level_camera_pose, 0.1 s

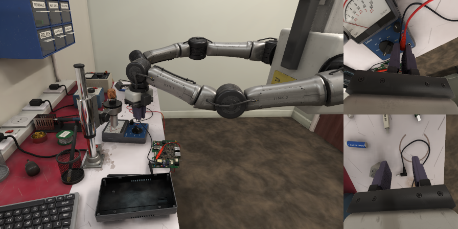R -162 379 1083, -4 90 43, 100 0 10, 44. L -108 362 697, -2 100 0, 68 1 74, 9. Base. Camera 438, 2 45 89, 100 -5 0
R460595521496590543600500510044 L473590424498600500568501574009 B500500500

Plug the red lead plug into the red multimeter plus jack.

L473591424498600500567501574000
